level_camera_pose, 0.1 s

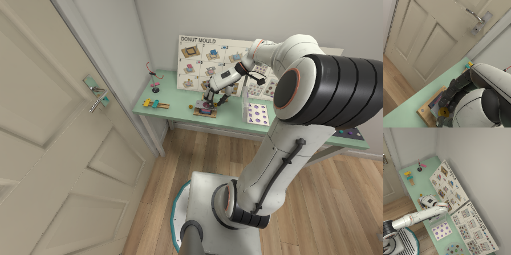R 132 512 498, -5 100 -1, -99 -5 -12, 15, tips 21 48 176, 34 84 178, 9 85 177, -14 57 91, -30 56 82. Base. Camera 584, 0 83 55, 100 0 0
R533628374495600499401495488015t500500500i500500500m500500500r500500500l500500500 B500500500

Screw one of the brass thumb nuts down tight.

R533628375495600499401495489000t502523492i498487496m499490495r500500496l501501496
